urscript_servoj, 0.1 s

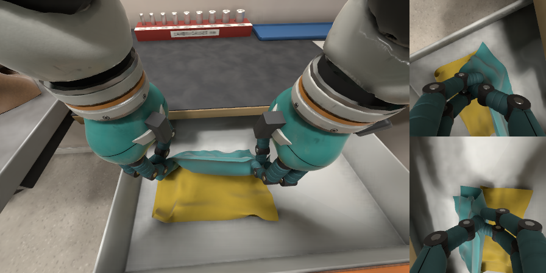R joints 68 48 -87 133 54 -83 -76, 275 -114 803, 12 -1 -99, -99 1 -12, 0, tips 0 0 142, 12 12 144, -12 8 145. L joints 69 39 -82 125 -119 86 74, 285 63 808, 5 0 -100, 89 -46 5, 0, tips 0 -5 138, 12 -1 142, -12 1 146. Torso joints 485. Base. Head -4 56. Camera 179 -5 1030, 56 -4 -83, -7 -100 0
servoj([1.1955, 0.8314, -1.5209, 2.3275, 0.9392, -1.4550, -1.3268]) # right
rq_move(255) # right
set_thumb([0.000, 0.000, 0.142]) # right
set_index([0.012, 0.012, 0.144]) # right
set_middle([-0.012, 0.008, 0.145]) # right
servoj([1.2059, 0.6784, -1.4326, 2.1838, -2.0848, 1.4986, 1.2883]) # left
rq_move(255) # left
set_thumb([0.000, -0.005, 0.138]) # left
set_index([0.012, -0.001, 0.142]) # left
set_middle([-0.012, 0.001, 0.146]) # left
set_torso([0.485])
set_base([0.000, 0.000, 0.0000])
set_head([-0.0715, 0.9776])

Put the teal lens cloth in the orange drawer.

servoj([1.1692, 0.8192, -1.5433, 2.3377, 0.9028, -1.4578, -1.3053]) # right
set_thumb([0.000, 0.025, 0.124]) # right
set_index([0.012, -0.007, 0.135]) # right
set_middle([-0.012, -0.015, 0.133]) # right
servoj([1.1872, 0.6684, -1.4623, 2.2049, -2.1291, 1.4977, 1.3237]) # left
set_thumb([0.000, -0.020, 0.128]) # left
set_index([0.012, 0.012, 0.135]) # left
set_middle([-0.012, 0.025, 0.130]) # left
